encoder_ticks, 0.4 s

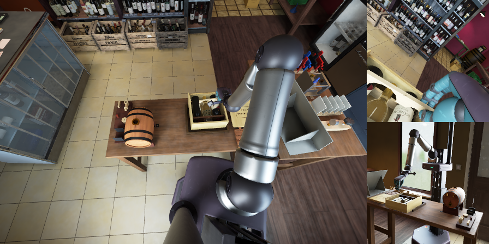R joints -4 58 2 109 -13 -37 -2, 584 95 158, 23 3 -97, 92 33 23, 2, tips 15 38 125, 24 55 126, 6 56 125, -10 42 56, -22 42 51. Torso joints 926. Base. Camera 3 170 940, 42 11 -90, 25 -97 0
2007,2710,2073,3286,1897,1623,2026,2,15,38,125,24,55,126,6,56,125,-10,42,56,-22,42,51,926,0,0,2048

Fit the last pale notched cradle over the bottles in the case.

1858,2750,2026,3144,2052,1780,1986,0,16,49,122,22,49,124,6,52,124,-10,43,56,-21,41,52,926,0,0,2048
